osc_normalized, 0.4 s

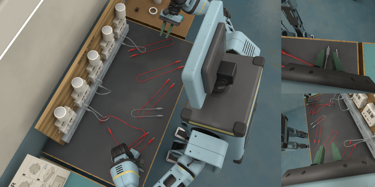R 399 -304 282, 4 63 -78, 100 -7 0, 24. L 262 374 46, -48 7 -87, 16 99 0, 24. Base. Camera 219 489 1446, 13 -34 -93, -92 -39 1

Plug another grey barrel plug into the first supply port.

[0.000, 0.000, 0.000, 0.000, 0.000, 0.000, 0.57, -0.034, 0.018, -0.184, 0.001, -0.003, 0.032, 0.56, 0.000, 0.000, 0.000]
